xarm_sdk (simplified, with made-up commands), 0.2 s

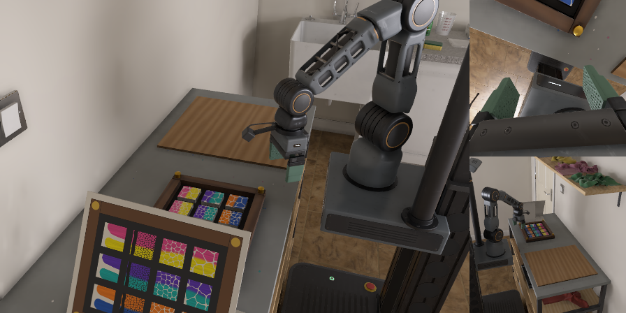R 295 194 160, 0 0 -100, 54 -84 0, 94. Base. Camera 221 1071 737, 19 -82 -54, -97 -25 4
arm.set_servo_cartesian([295.3, 194.1, 159.8, -180.0, 0.0, 32.6])
arm.set_gripper_position(847)
base.move(0.0, 0.0, 0.0)

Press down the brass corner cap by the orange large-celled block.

finish()
